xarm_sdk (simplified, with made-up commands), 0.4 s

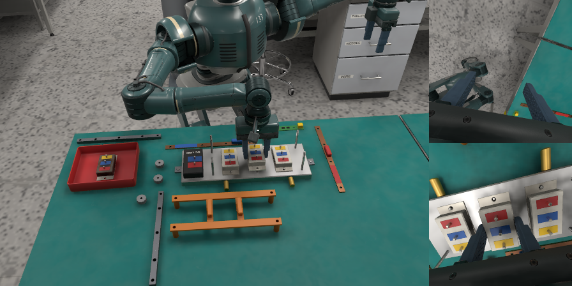R 460 -171 51, 0 0 -100, -45 -89 0, 46. L 362 339 207, 0 -3 -100, 92 -38 1, 80. Base. Camera 1084 -616 780, -66 34 -67, 49 87 -4
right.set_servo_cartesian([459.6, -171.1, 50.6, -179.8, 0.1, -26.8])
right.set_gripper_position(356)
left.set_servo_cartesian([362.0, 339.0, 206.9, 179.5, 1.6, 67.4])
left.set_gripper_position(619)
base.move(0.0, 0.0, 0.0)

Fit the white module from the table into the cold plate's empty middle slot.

right.set_servo_cartesian([459.4, -170.7, 42.0, -179.8, 0.0, -26.8])
right.set_gripper_position(278)
left.set_servo_cartesian([361.7, 339.2, 207.0, 179.4, 1.6, 67.4])
base.move(0.0, -0.1, 0.0)
